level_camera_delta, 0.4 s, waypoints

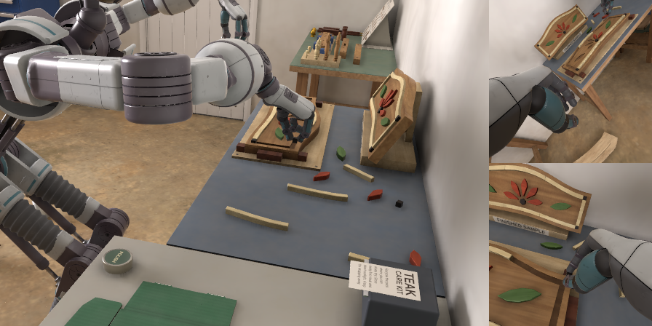R 171 530 1275, 10 94 32, 95 1 -31, 0, tips 22 43 154, 24 72 156, 9 54 84. L -21 434 1972, 0 100 0, -79 0 61, 19, tips 21 -38 154, 34 -77 155, 9 -77 155. Camera 609, 3 44 90, 100 -6 0

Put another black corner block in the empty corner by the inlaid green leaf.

R495509510501496501501t502505498i501493498m500500500 L500500500500500500501t500500500i500500500
